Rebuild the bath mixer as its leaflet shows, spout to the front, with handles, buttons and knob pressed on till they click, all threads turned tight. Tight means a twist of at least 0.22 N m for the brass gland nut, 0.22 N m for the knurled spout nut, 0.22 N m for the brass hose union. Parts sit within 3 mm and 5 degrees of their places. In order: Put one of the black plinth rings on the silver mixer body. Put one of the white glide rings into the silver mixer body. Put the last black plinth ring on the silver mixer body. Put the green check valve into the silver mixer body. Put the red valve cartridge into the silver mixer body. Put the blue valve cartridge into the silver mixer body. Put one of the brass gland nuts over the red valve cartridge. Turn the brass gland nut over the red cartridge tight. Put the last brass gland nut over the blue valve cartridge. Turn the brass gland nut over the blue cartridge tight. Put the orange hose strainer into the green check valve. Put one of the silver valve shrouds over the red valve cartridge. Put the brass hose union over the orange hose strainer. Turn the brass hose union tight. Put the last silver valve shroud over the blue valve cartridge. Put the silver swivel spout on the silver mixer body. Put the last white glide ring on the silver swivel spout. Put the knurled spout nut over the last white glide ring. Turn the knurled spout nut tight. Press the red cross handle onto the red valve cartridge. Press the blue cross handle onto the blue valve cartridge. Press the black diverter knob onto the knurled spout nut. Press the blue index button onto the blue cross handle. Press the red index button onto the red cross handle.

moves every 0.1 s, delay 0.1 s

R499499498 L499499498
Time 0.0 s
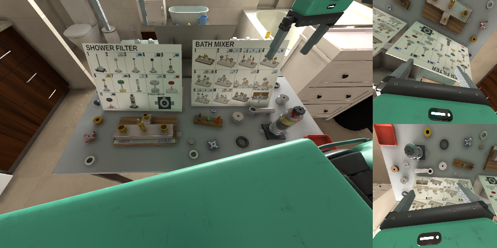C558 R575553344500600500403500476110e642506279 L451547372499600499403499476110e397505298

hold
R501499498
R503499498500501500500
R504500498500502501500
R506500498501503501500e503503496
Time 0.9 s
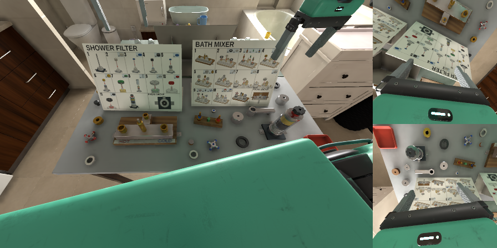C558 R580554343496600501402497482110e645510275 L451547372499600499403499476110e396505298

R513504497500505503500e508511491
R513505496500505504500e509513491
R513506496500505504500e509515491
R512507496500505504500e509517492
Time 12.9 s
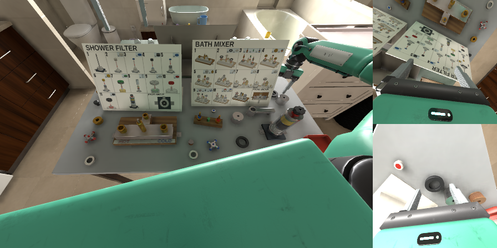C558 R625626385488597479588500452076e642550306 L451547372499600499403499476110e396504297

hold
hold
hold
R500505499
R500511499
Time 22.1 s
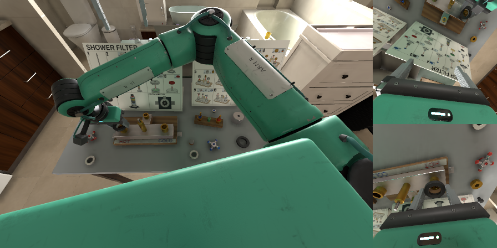C558 R431611316500597524400500498055e515539339 L451547372500600499403499476110e398504298

R501505498
R501505499
R501504499
R501504499
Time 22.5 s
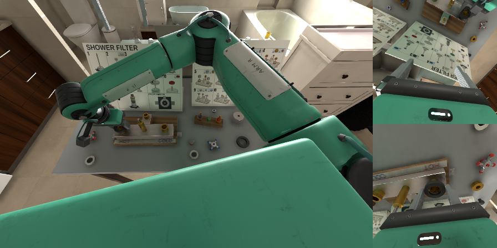C558 R431613316499597524400500498055e515541339 L451547372500600499403499476110e398504298

R501504499
R501504499
R501504499
R502505499
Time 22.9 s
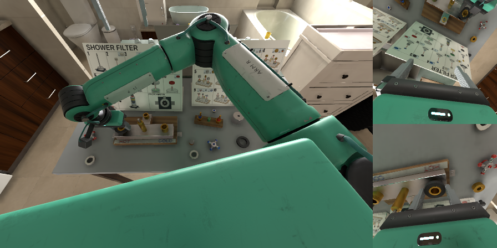C558 R431615316499597524400500498055e515542339 L451547372500600499403499476110e398504298

R502505500
R501504500
R501504499
R501505499
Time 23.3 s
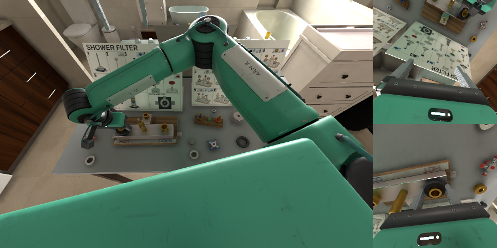C558 R431618316499597524400500498055e514543339 L451547372500600499403499476110e398504298

R501504499
R501504499
R501503499
R501499499
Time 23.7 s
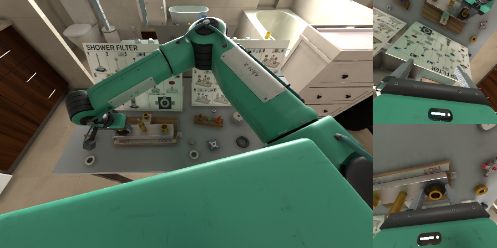C558 R431619316499597524400499498055e514544340 L451547372500600499403499476110e397504298

hold
hold
hold
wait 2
R501499499500500500511
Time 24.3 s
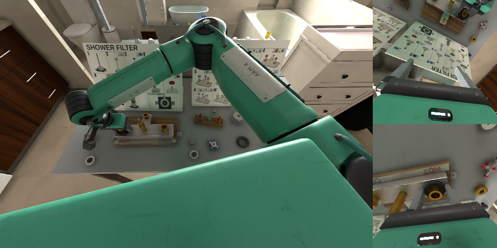C558 R431619316499597524400500498055e514544339 L451547372500600499403499476110e398504298

hold
hold
hold
R501496499
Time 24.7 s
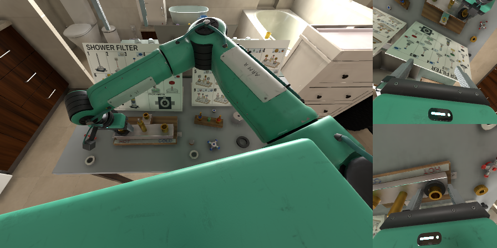C558 R431619316499597524400500498066e514544339 L451547372500600499403499476110e398504298

R501485499
R501471499500501500500
R502457499498506500500
R503449499497511501500
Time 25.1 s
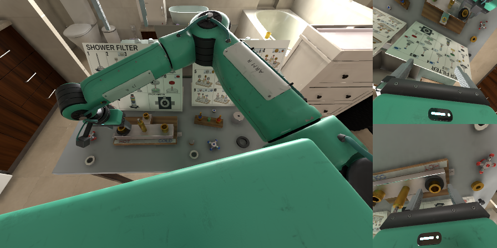C558 R431611315500597524400500500066e515541339 L451547372500600499403499476110e398504297

R506447500496514501500
R513452501495516500500
R526465505495517501500
R539479509495517501500
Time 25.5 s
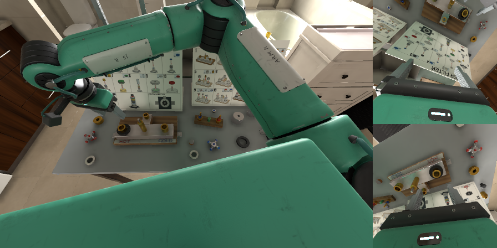C558 R435590316503599517402499521066e519531339 L451547372500600499403499476110e398504298

R547497511495515501500
R549510513496515501500
R547521512496515502500
R544527510496516502500
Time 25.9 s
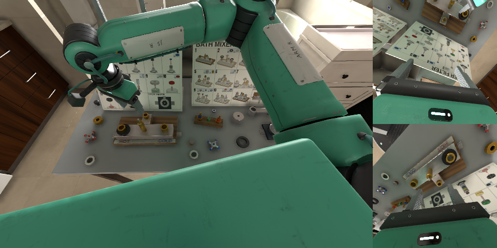C558 R456591322503600509411499545066e542533347 L451547372500600499403499476110e397504297

R543532510496516502500
R541534510496516502500
R539534509496515502500
R535531508497513502500
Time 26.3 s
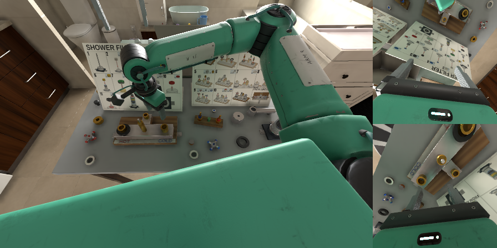C558 R472604326502600503422499563066e557540350 L451547372500600499403499476110e397504297

R526522506498509502500
R517514503499506501500
R507505501
hold
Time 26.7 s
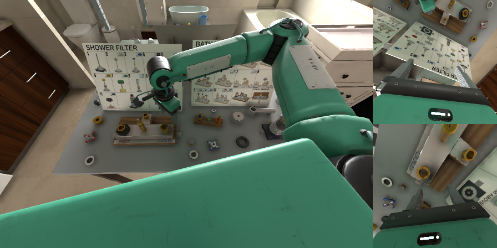C558 R481613328499600500431499572066e570547350 L451547372499600499403499476110e397504297

hold
hold
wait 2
R499499499
hold
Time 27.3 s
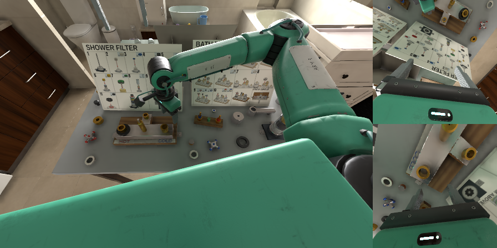C558 R481612329500600500431500572066e571547350 L451547372499600499403499476110e397504297

hold
R500500499
hold
hold
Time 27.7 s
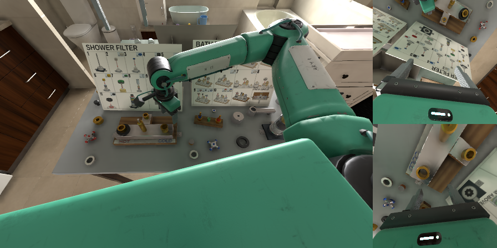C558 R481613329500600500431500572066e571547350 L451547372499600499403499476110e397504297

B494499494
B481498480
R502498497 B465497463
B454496451
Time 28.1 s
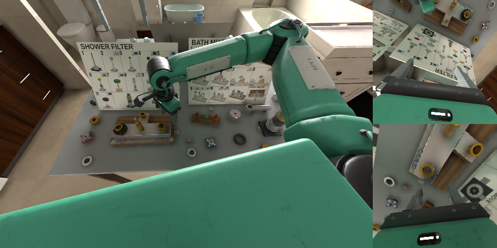C558 R481613328500600500431500572066e570547351 L452548372500600498403500476110e397504296

B449496447
B453496452
B464497462
B480498478
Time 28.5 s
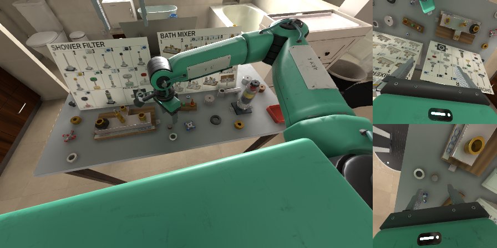C557 R480612329499600501431499572066e567547354 L451546372499600499403499476110e394504299

hold
hold
hold
hold
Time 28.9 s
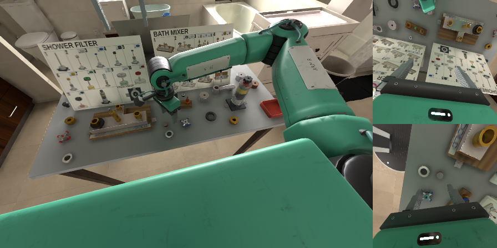C558 R481613329500600500431500572066e571547349 L451547373500600498403499476110e398505297

hold
hold
hold
R502500501500499500510 L500501499500500500460
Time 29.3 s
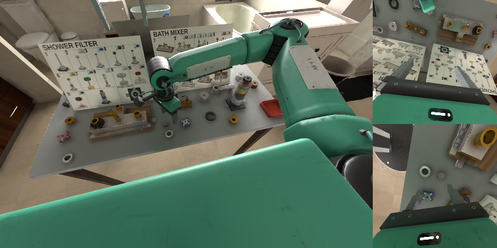C558 R481612329499600500431499572066e571547350 L451546372499600499403499476110e397504298

R511501502500493500500 L504508492500500500460
R524503505500486500500 L508517484500500500460
R538506509500478500500 L512529476500500500471
R548508513500472500500 L515537471e486509497
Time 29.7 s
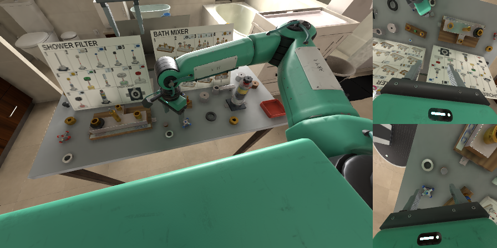C558 R488614330499600500421499561076e576548349 L453552368499600499403499476059e395505297

R553510514500469500500 L516541469e487509498
R554510514499469499500 L516542468e489510499
R552509514500469499500 L516541468e491511501
R551509514500469499500 L515541468e494511503
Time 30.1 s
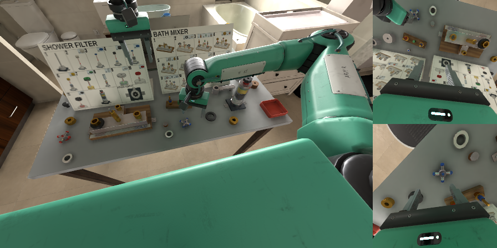C558 R512618338499600500401499515076e605551340 L461572353499600499403499477058e388509295

R550511513500469499500 L515541469500500499500e495512504
R545513512500472499500 L515541469e499512506
R528514507500483500500 L515541468
R512514503500493500500 L515542467
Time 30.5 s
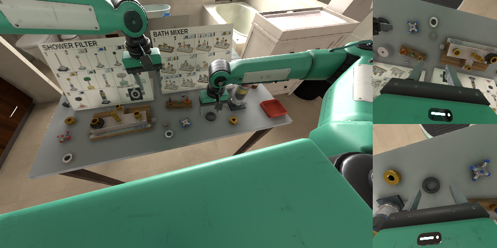C558 R530624343499600500402499478076e621553330 L467590341500600499403500477058e387514298

R502510500 L515542468
R499504499 L514542469
L515541468e512512513
L515542468
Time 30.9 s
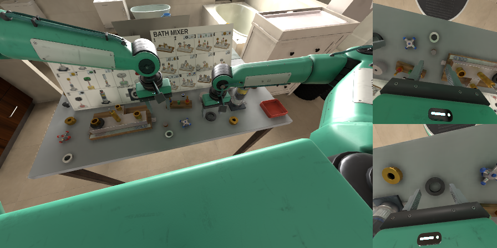C558 R531627343500600500403500477076e621555329 L474608327500600499403500476058e391519302

L515541470
L513539474
L507530484
L502520492
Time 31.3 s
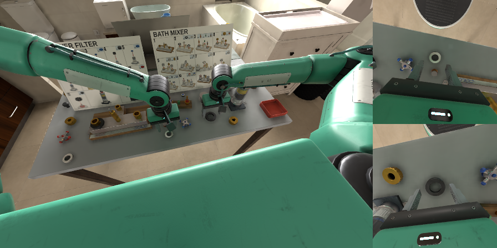C558 R531627343500600500403500477076e621555330 L479624317500600499403500477058e397527308

R499499499 L500510498
L499504499e502501501
hold
hold
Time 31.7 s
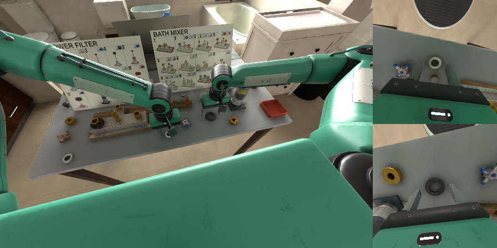C558 R531627343500600500403500477076e621555330 L479627317500600499403500477058e398528309

hold
hold
hold
L499498498
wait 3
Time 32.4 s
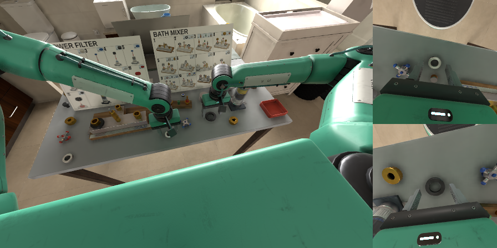C558 R531627343500600500403500477076e621555330 L479627317500600499403500477058e397528309

L499506499501500500500
L499512500
L499514500
L500511499
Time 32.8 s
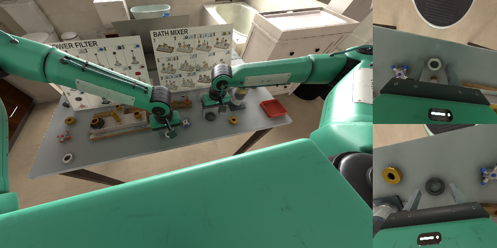C558 R531627343500600500403500477076e621555330 L479631317500600500403500477058e398530310

L499506499
L499502499
hold
L499499499500500500460
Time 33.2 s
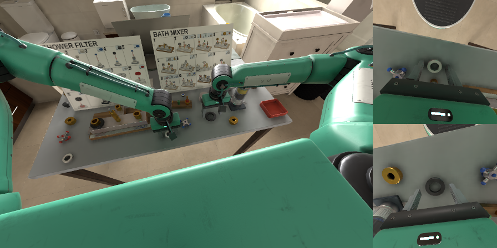C558 R531627343500600500403500477076e621555330 L479633317500600500403500477058e398531310

L499499499500500500460
L500499499501500500460
L500500498501500500490
L499500498500500500490
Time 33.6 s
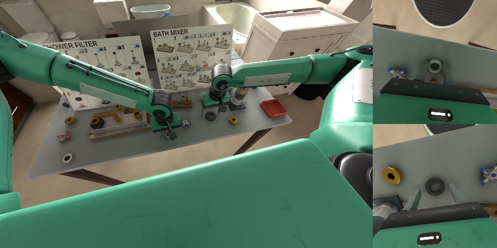C558 R531627343500600500403500477076e621555330 L479633317500600501403500477037e398531310

L499500499500500500490
hold
hold
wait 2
L498487499
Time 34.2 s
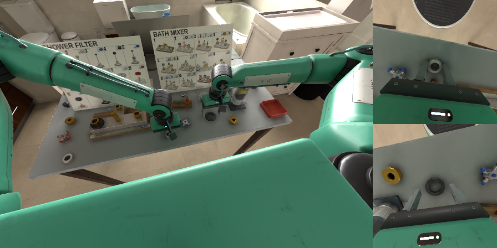C558 R531627343500600500403500477076e621555330 L479633317500600500403500477037e398531311

L493474500500500499500
L482464502e476478481
L470459504
L462457506
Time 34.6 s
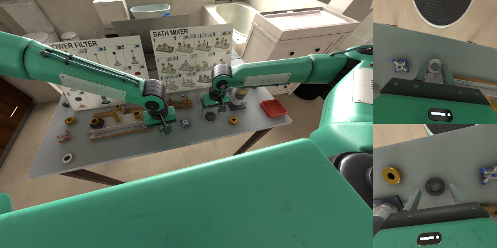C558 R530627343500600500403500477076e621555330 L472619318501600501403501477037e389523303

L461459507
L460460507
L460460507e469486465
L458463507e471489465
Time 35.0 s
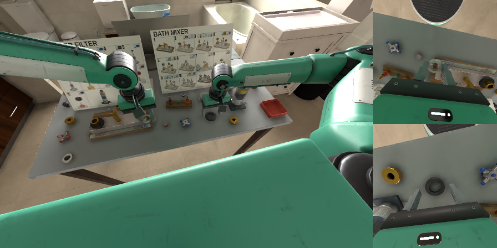C558 R531627343500600500403500477076e621555330 L457604321501600500403501477037e377518292

L455467507500501501500e471495465
L451475508e472502466
L447483510e473507467
L447494510e475512471
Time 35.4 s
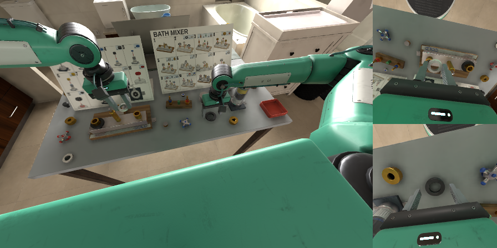C558 R531627343500600500403500477076e621555330 L435591326501600500403501478037e361516272

L452503509e480514477
L470511506
L487515502
L498511500
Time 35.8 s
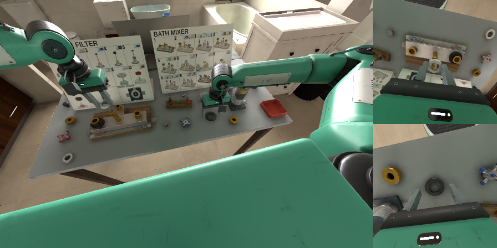C558 R531627343500600500403500477076e622555330 L421595329501600500403501478037e355521266

hold
hold
hold
hold
hold
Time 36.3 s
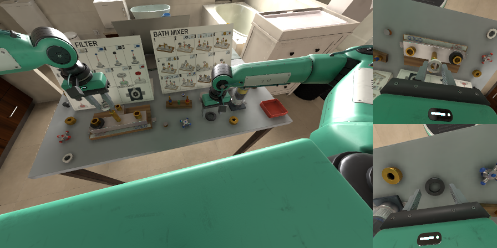C558 R531627343500600500403500477076e621555330 L421596329500600500403500478037e354522266

L501500499
L502500500
hold
hold
hold
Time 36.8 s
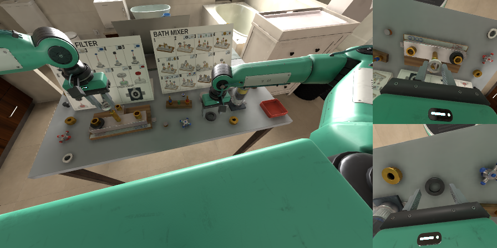C558 R531627343500600500403500477076e621555330 L422596329500600500403500478037e355522266

L500499498
hold
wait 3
L500506500
L500513501499500501500
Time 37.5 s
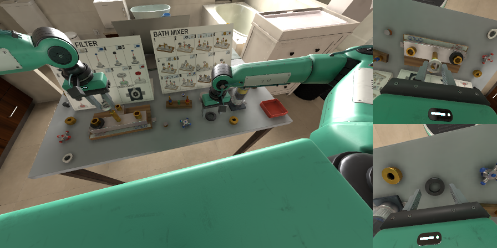C558 R531627343500600500403500477076e621555330 L422596329500600500403500478037e355522266

L500515501
L500513500
L500508499
hold
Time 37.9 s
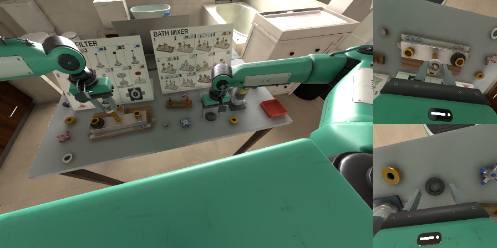C558 R531627343500600500403500477076e621555330 L422603329499600499403499478037e355524269

hold
hold
hold
L500501499
L500503499
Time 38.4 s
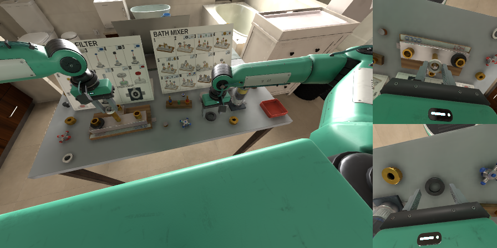C558 R531627343500600500403500477076e621555330 L422603330500600499403499478037e355524269

L500503499
L500503499
L500503499
L500504499
